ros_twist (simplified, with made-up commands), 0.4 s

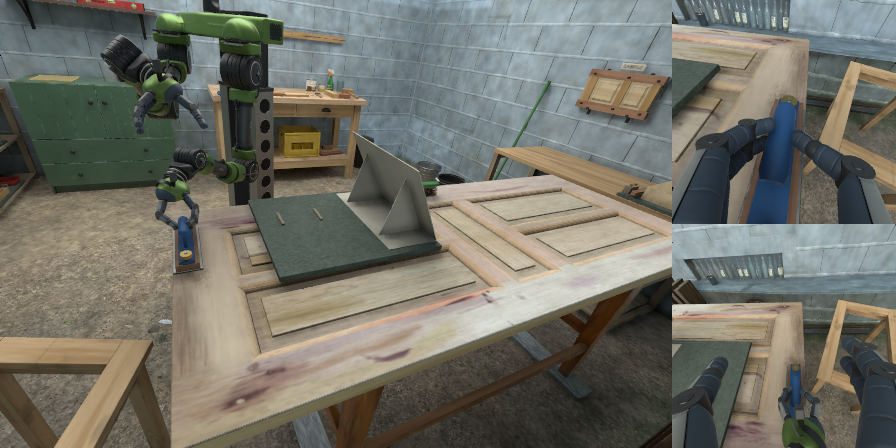R 498 464 1158, 32 76 -57, 92 -39 0, 124, tips 0 -71 146, 12 70 147, -12 70 146. L 524 475 885, 32 78 -54, 91 -40 -3, 18, tips 0 15 142, 12 -18 145, -12 -21 146. Base. Camera 904 1235 1373, -73 -47 -51, -59 80 10

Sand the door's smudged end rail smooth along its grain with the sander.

right_twist: {linear: {x: 0.001, y: 0.001, z: -0.001}, angular: {x: 0.00, y: 0.00, z: 0.00}}
right_gripper: {position: 0.124}
right_thumb: {thumb_x: 0.000, thumb_y: 0.000, thumb_z: 0.000}
right_index: {index_x: 0.000, index_y: 0.000, index_z: 0.000}
right_middle: {middle_x: 0.000, middle_y: 0.000, middle_z: 0.000}
left_twist: {linear: {x: 0.186, y: 0.324, z: -0.001}, angular: {x: 0.00, y: 0.00, z: 0.00}}
left_gripper: {position: 0.003}
left_thumb: {thumb_x: 0.000, thumb_y: 0.000, thumb_z: 0.000}
left_index: {index_x: 0.000, index_y: 0.000, index_z: 0.000}
left_middle: {middle_x: 0.000, middle_y: 0.000, middle_z: 0.000}
cmd_vel: {linear: {x: 0.000, y: 0.000}, angular: {z: 0.000}}
